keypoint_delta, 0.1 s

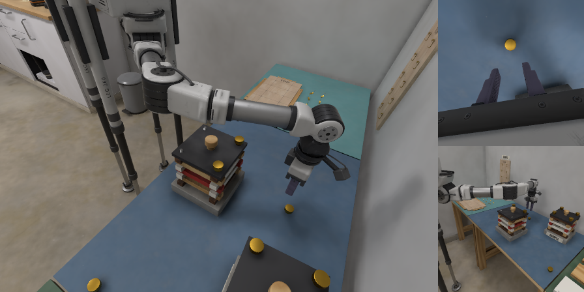R 241 493 370, 0 100 1, -58 1 -82, 39. Base. Camera 613, 4 69 73, 100 -6 0

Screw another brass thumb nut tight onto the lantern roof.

R513545493488500504510499491 B500500500
